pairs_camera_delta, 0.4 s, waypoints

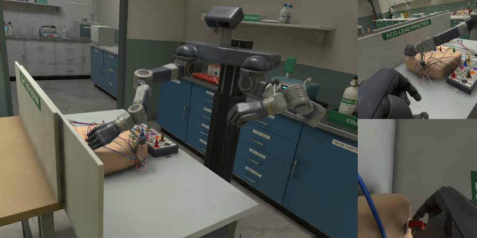R -345 120 1053, -82 54 19, -14 13 -98, 0, tips 10 39 122, 16 60 125, 7 45 62, -10 43 56, -22 42 51. L 207 16 1034, -34 62 70, 94 24 25, 11, tips 15 -28 125, 15 -65 126, 7 -43 74, -10 -41 66, -21 -39 60. Base. Camera 590, 10 -94 -33

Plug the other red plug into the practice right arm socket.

R: position x=+0 y=+4 z=+1 rotation rx=+0.4 ry=+0.3 rz=-0.5 thumb thumb_x=+1 thumb_y=+3 thumb_z=-1 index index_x=+0 index_y=-3 index_z=-1 middle middle_x=+0 middle_y=+0 middle_z=+1 ring ring_x=+0 ring_y=-1 ring_z=+0 little little_x=+0 little_y=+0 little_z=+0 | L: position x=-2 y=+0 z=-1 rotation rx=+0.0 ry=+0.0 rz=-0.1 grip=-1 thumb thumb_x=+0 thumb_y=-1 thumb_z=+0 index index_x=+0 index_y=+0 index_z=+0 middle middle_x=+0 middle_y=+0 middle_z=-1 ring ring_x=+0 ring_y=+0 ring_z=+0 little little_x=-1 little_y=+0 little_z=+0 | base forward=+0 left=+0 turn_left=+0.0
